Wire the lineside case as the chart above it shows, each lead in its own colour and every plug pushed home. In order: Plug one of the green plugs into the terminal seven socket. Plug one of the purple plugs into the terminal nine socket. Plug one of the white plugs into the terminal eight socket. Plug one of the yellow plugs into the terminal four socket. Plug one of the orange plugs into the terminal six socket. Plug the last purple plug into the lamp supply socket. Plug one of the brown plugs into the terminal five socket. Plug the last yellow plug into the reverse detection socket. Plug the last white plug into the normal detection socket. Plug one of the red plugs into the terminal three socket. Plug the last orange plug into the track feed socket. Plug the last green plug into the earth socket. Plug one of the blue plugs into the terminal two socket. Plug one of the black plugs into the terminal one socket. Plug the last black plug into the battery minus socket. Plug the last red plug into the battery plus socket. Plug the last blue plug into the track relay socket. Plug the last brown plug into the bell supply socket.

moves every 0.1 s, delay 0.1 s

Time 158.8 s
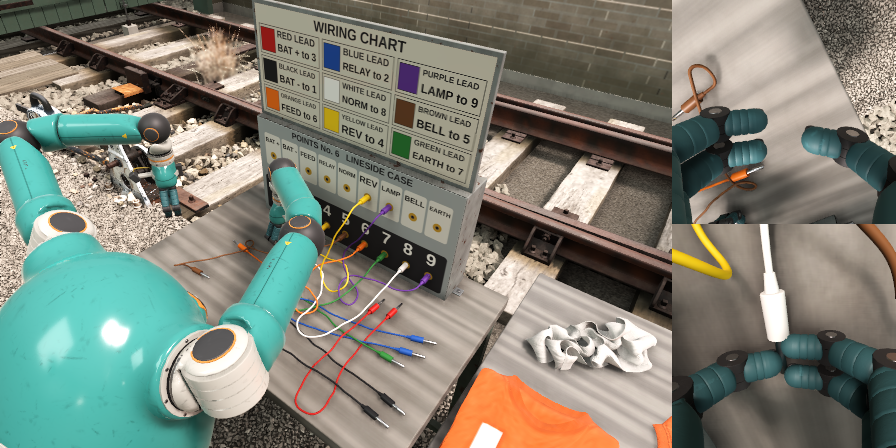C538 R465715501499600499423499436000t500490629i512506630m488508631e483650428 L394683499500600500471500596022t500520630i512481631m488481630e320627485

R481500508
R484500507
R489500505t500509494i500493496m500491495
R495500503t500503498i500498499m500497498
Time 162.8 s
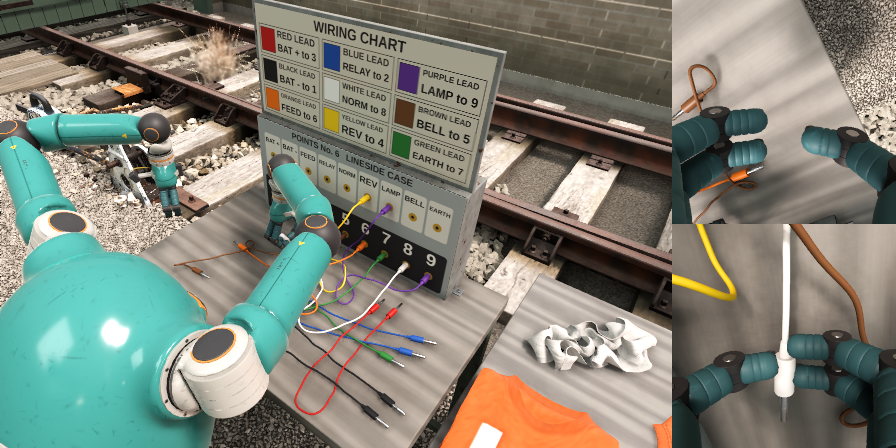C538 R467708496499600499428499431005t500489628i512510629m488512630e491647426 L394683499500600500471500596022t500520630i512481631m488481630e320627485

R510454486500526500500
R513455483500526500500
R516457481500526500500
R518459481500527500500e519475484
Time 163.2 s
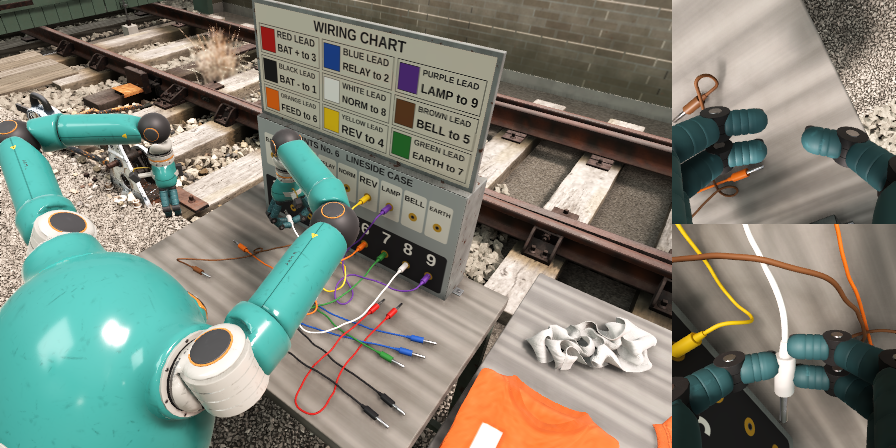C538 R473685488499600500405499469005t500489628i512510629m488512630e502634419 L394683499500600500471500596022t500520630i512481631m488481630e320627485

R520462480499528500500e517475483
R522464481499528500500
R524469483500529500500
R527475487500531499500
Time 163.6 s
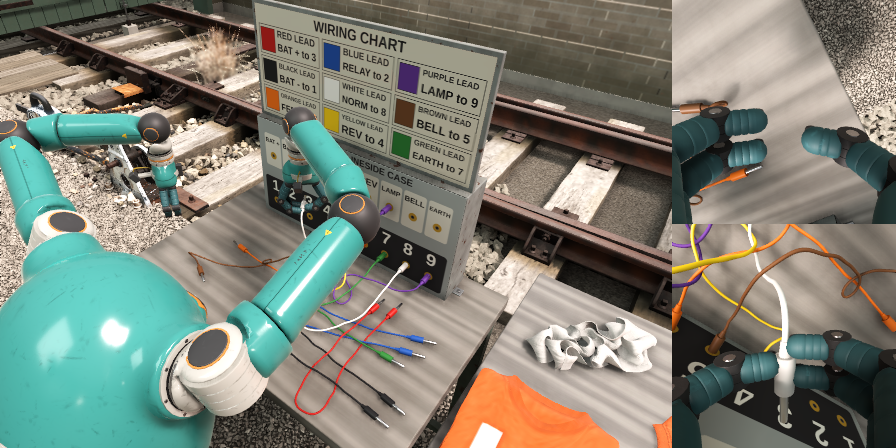C538 R483669480499600501401499512005t500489628i512510629m488512630e510624411 L394683499500600500471500596022t500520630i512481631m488481630e320627485

R528484494499533500500
R527492501499532500500
R522500508500526500500
R515504510500518499500
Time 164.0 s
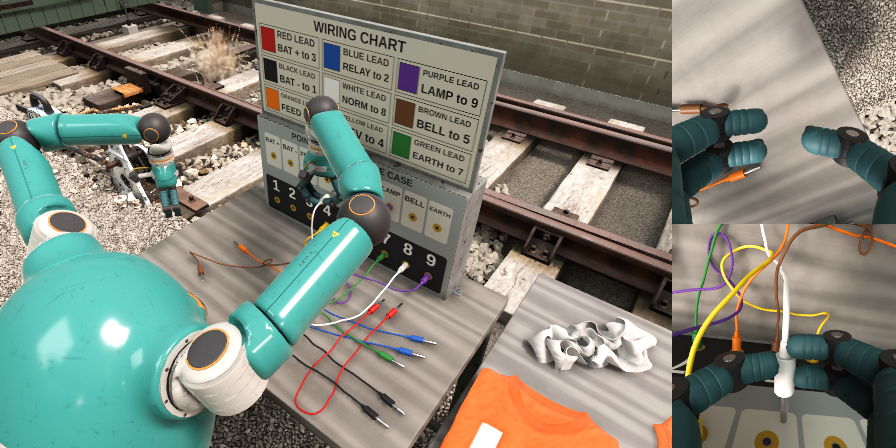C538 R493665479500600500415500552005t500489628i512510629m488512630e512622408 L394683499500600500471500596022t500520630i512481631m488481630e320627485

R507504507500509499500
hold
R500500500500500500500
hold
R501501501500499500500
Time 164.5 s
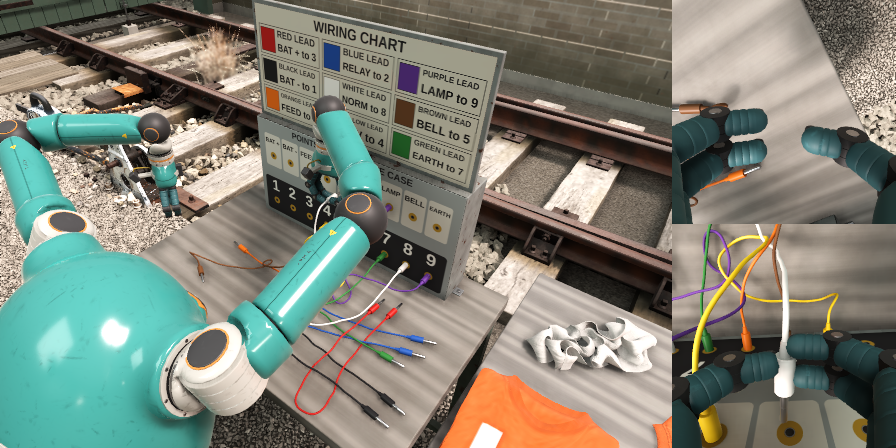C538 R496666482500600500422500562005t500489628i512510629m488512630e510623410 L394683499500600500471500596022t500520630i512481631m488481630e320627485

R504502506500495500500
R508503511500493500500
R508503511500495500500
R507503509
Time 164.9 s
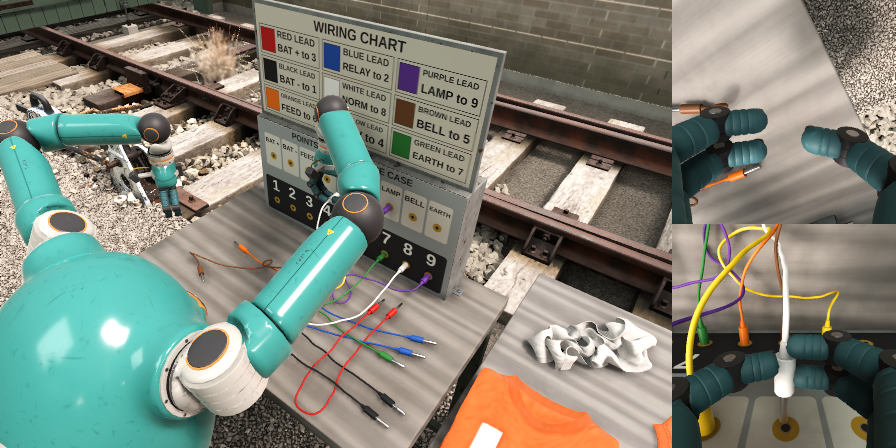C538 R498667484500600500418500557005t500489628i512510629m488512630e508624412 L394683499500600500471500596022t500520630i512481631m488481630e320627485

R507501509502499498500e494496503
R508499511504500496500
R509499512506500496500
R513500515507500496500t500522483i500480488m500478486
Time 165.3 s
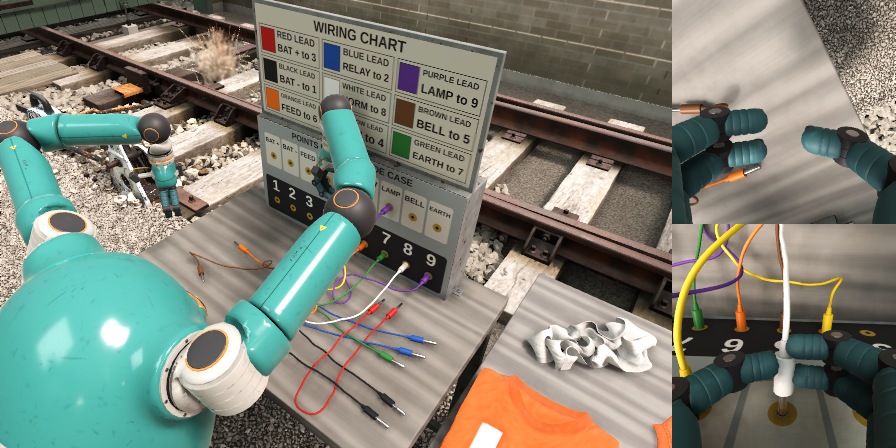C538 R501667488504600503417501555005t500489628i512509629m488511630e506623413 L394683498500600500471500596022t500520630i512481631m488481630e320627485

R513501516505500497500
R514502516
R510503512
R507503508
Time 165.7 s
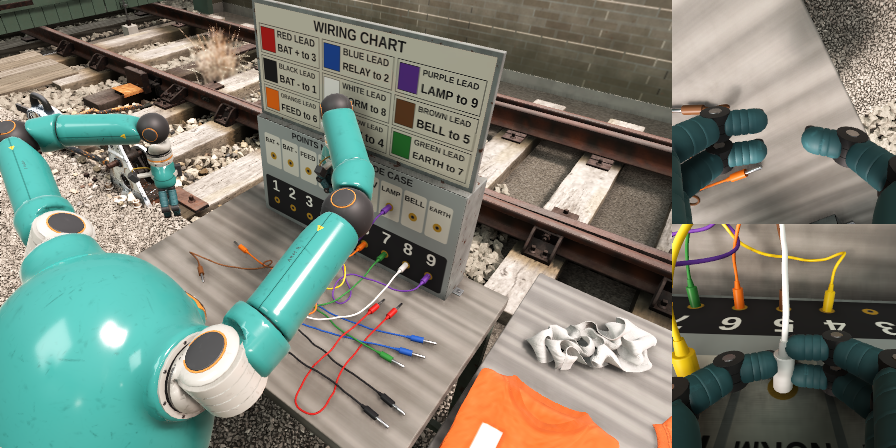C538 R504667492506599508417501555005t500488628i512509628m488511631e504623415 L394683498500600500471500596022t500520630i512481631m488481630e320627485

R505504505
R503504502
R502504501
R500503500499501500500
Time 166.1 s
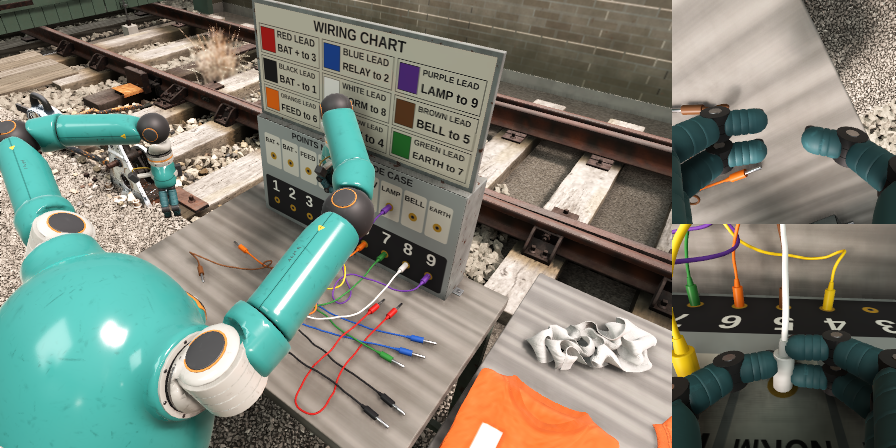C538 R504667492507599509417501555005t500488628i512509628m488511631e506623414 L394683498500600500471500596022t500520630i512481631m488481630e320627485

hold
hold
hold
Rt500521484i500483491m500480487 L510501494500498500500
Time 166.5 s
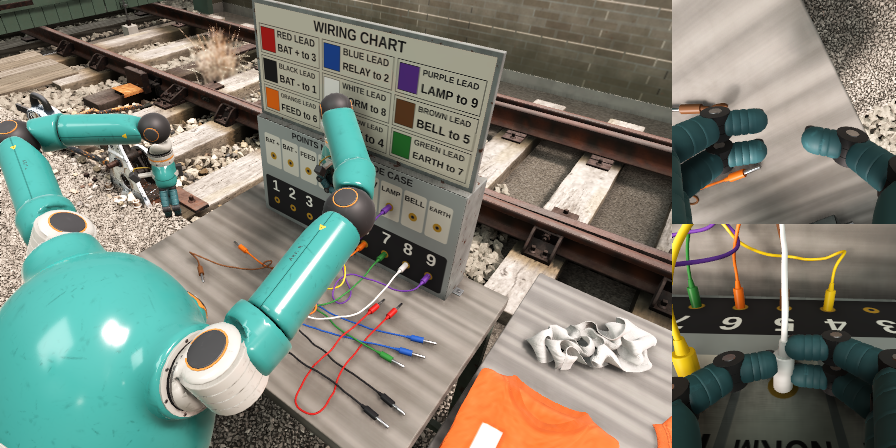C538 R504667492507599508417501556005t500488628i512509628m488511631e505623414 L394683499500600500471500596022t500520630i512481631m488481630e320627485

R500502500t500511492i500493496m500491493 L522502487500496500500
R500499499500499501500t500497500i500505501m500503498 L535503479500496501500
R499496496500500501500t500492501i500509502m500507499 L543503473500496501500e545515528
R497490488499502500500t500492501i500510502m500508499 L547503471500497500500e551513526
